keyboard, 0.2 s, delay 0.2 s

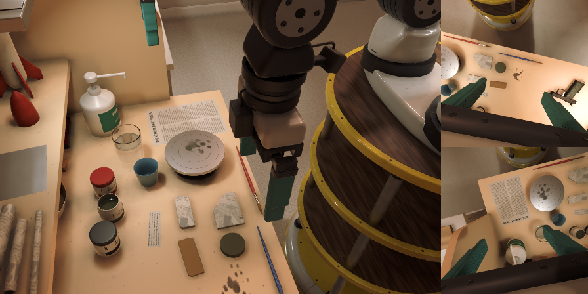R -154 405 775, 0 100 0, 23 0 -97, 110. L 60 405 337, 0 100 0, 23 0 -97, 110. Camera 706, 1 71 70, 100 -1 0

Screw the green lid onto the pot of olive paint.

R> d6 f7 s10 q3 x40 L> a5 f5 s3 q5 j2 x40
